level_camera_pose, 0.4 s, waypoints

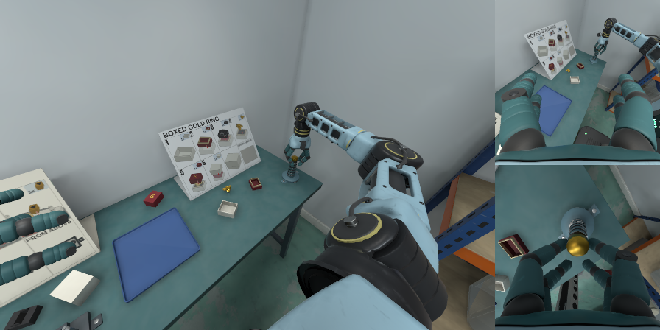R 213 446 585, 0 100 0, 100 0 1, 25, tips 19 -20 132, 19 21 132, -19 15 131, -19 -16 131. L -254 172 109, 42 40 81, 91 -17 -39, 112, tips 19 66 131, 19 -66 131, -19 -66 131, -19 66 131. Base. Camera 563, 0 63 78, 100 0 0
R553612396500600500600500501025t500500500i500500500m500500500r500500500 L436543277542540581591483461112t500500500i500500500m500500500r500500500 B500500500

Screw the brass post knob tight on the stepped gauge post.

R550611397500600500575500434009t500512496i500482493m500488495r500511495 L436543277542539582591483461112
